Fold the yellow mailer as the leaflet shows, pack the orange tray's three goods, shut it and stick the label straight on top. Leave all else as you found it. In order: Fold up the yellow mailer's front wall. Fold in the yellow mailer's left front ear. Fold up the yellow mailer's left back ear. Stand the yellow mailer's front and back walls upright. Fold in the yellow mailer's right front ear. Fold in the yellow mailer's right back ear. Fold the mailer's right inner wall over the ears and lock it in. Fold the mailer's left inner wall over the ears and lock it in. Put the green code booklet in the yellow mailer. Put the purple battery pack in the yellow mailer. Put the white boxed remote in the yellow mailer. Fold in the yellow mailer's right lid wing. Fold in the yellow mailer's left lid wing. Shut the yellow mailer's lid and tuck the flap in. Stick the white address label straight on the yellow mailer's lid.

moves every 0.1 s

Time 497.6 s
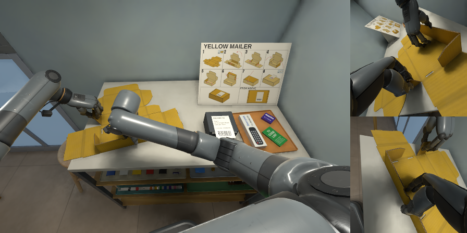C550 R457639336526593475433536565043t517526624i526579626m506591624r483593621e544606303 L409635364497600508405500469000t516462623i524448624m506447624r487448622e397577269 E483550

R499505501t502522492i498480496m500479499r501492500
R499504502t501514494i499484496m500484499r501489500
R498503502500500500500t500501499i500496499r501493500
R498502502501500501500t499488503i501507502m500499501r501492500
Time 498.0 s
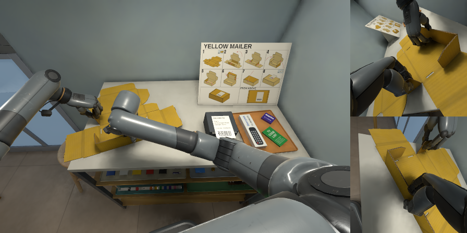C550 R457641336526593475433536565017t518536620i525565623m506574623r484583621e543605303 L409635364497600508405500468000t516461623i524447624m506447624r487449622e397576269 E483550

R498501501501500502500t499476504i502517502m500507501r500498500
R498501502501500502500t498476503i501516502m500508502r500501500
R499501502501500501500t499479501m500507501 Lt505472487r501507497
R500502501t499486500i501509501m500505501
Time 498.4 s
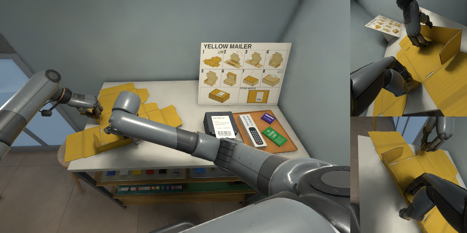C550 R456640337524594476432534565052t517509624i526576625m506580625r484582621e544606303 L409635364497600508405500468000t516461623i524447624m506447624r487449621e397576270 E483550

R500505500t500494500i501509500m500505500
R500508501t500502500i501510500
R500510501t500506500i501511500m500505500
R501511500t500507500i501513500m500506501
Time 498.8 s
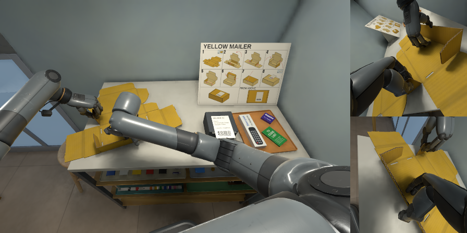C550 R456641337523595477432533566053t517508624i526575624m506579623r484582621e544606303 L409635365497600509405500468000t516461623i524447624m506447624r487449621e397577270 E483550

R501511500t500506500i501514500m500507501
Rt500505500i501516501
Ri502517501m500508502
Ri502518501
Rt500503500i501507501m500504502r500497500
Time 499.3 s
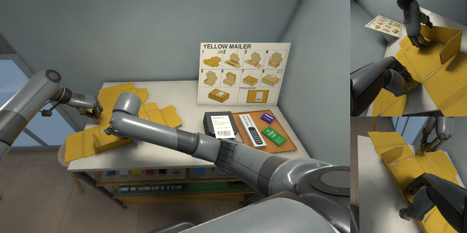C550 R456641337523595478432532566049t517513624i526576624m506580624r484582621e544606303 L409635365497600509405500468000t516461623i524447624m506447624r487449621e397577270 E483550

R500512501t500503500i501510501m500503502
R500512502t500501500i500505501m500500501
R500512501t500505500i500501501r501494500
R500512501t501513499i500496500m500500501r501493500
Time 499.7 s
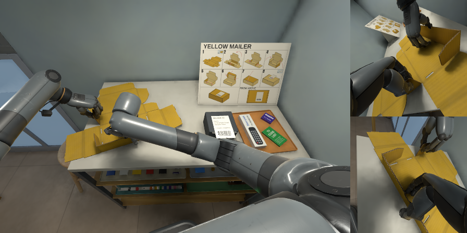C550 R455641338522595478432532566042t517515623i526572624m506576623r485577621e544606303 L409635365497600509405500468000t516461623i524447624m506447624r487449621e397576270 E483550

Rt502524496i499492499m500498500
R501511500t502528493i499489498m500497500 Li499516493r501508496
R502511500t501519494i499492498m500499500
R502510500t501516495i499491498m500494501r500496500
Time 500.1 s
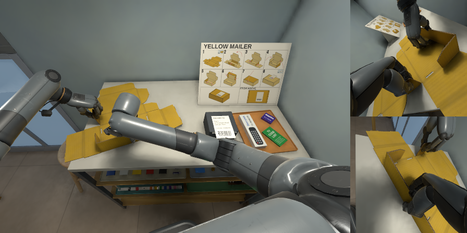C550 R455642338523595478432532566018t518532621i525561622m506571622r485572621e543606303 L409635365497600509405500468000t516461623i524447624m506447624r487449621e397576270 E483550

R501510501t501513496r501493500
Rt501510498i500497501r501493500
R500509502t500507499i500501502m500500502r501495500
Rt500503500i500504502m500503502
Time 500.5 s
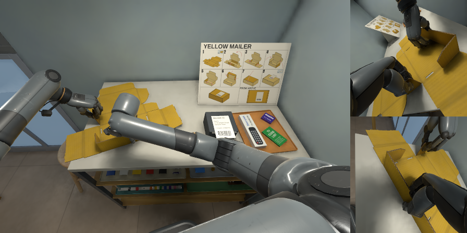C550 R454643338524594477432533566013t518531622i524557622m506564621r486564621e543606303 L409635365497600509405500469000t516461623i524447624m506448624r487450621e397576270 E483550

R501509501t499501500i500505501m500505503
R502510501t499499500i501506501
Rt499498501i501507502
Rt499498501i501508503m500507504
Rt499498501
hold
R502510500t500498500
R502513500i501509502m500508503
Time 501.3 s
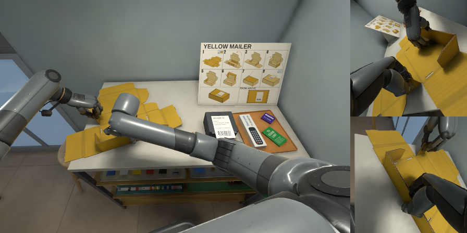C550 R454643338523595478432532566017t517526623i524557622m506562621r486563620e543606303 L409635365497600508405500469000t516461623i524447624m506448624r487450621e397576270 E483550

R502515500 L501502500
R503515500i501510503m500509504 L503500496500497500500
Rr500501501 L505499491502495500500
L506500486503496501500
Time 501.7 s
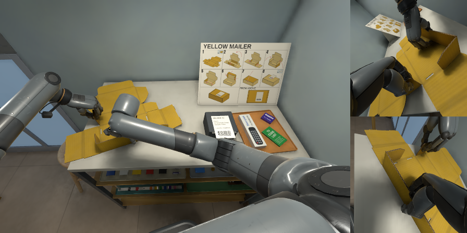C550 R454643338523595478432532566018t517524623i524556621m506560620r486562620e542606303 L410634363496599511406500465000t516462623i524448624m506448624r487449621e394578266 E483550

L508501484504498501500e482502473
L508503485505499501500e485502474
Rt500501500 L507505487505499501500t507471487i499515493m500505498
L506505492
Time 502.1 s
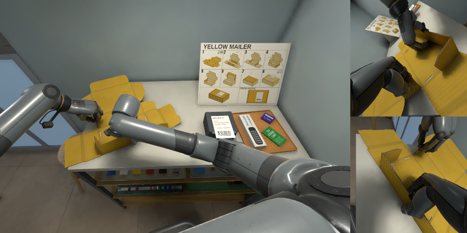C550 R454644338523595478431532566019t517522623i524555621m506560620r486561620e543606303 L411634358491598520407500463000t515462623i524448624m506448624r487450621e388579255 E483550

hold
hold
hold
hold
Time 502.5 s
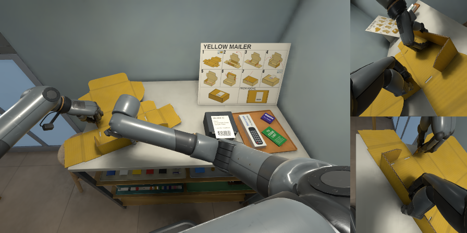C550 R454644338523595478431531566019t517522623i524555621m506560620r486561620e543606303 L412634358491597521407500463000t515462623i524448624m506448624r487450621e387579254 E483550

L502506498501499500500
L501506497504498501500
L499506496508496503500
L498507496511494505500
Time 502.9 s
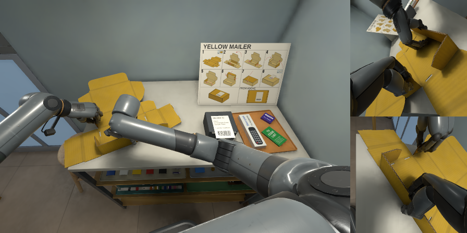C550 R454644338523595478431531566019t517522623i524555621m506560620r486561620e543606303 L411634357485594531409499459000t516461623i524448624m506448624r487449622e385580249 E483550

L500507495513496505500
L503507493515498506500
L504508492515499506500t508471487i499514494r501510494
L504509492515499506500
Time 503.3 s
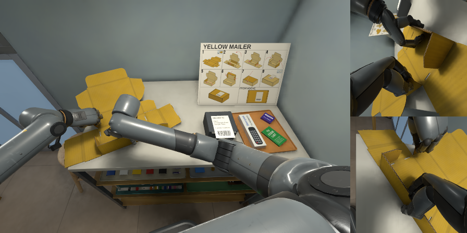C550 R454644339523595478431531566019t517522623i524555621m506560620r486561620e543606303 L412634355476583551410500457000t516462623i524448624m506447624r487448622e383582238 E483550

L504509493515499507500
L504510493514500506500
L503510494511500505500
L502509495508499503500
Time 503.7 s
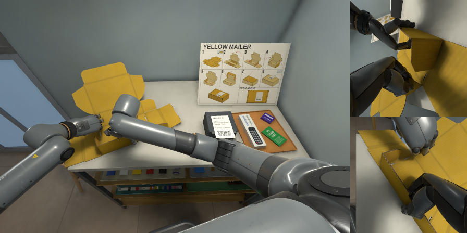C550 R454644339523595478431531566019t517522623i524555621m506560620r486561620e543606303 L413635352468569566410500457000t516462623i524448624m506448624r487448621e385588228 E483550

L501508498504499501500
hold
L500506502
hold
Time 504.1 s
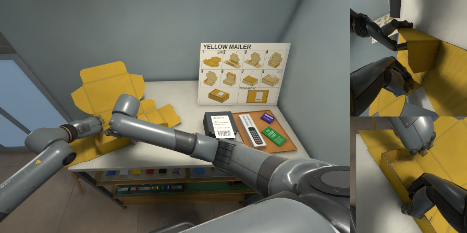C550 R454644339523595478431531566019t517522623i524555621m506560620r486561620e542606303 L414636351468566567410500457000t516462623i524448624m506448624r487448621e386590225 E483550

hold
L500508500503500501500
L501511497506500502500
L502513495506499502500t509471486i499513494r501509495
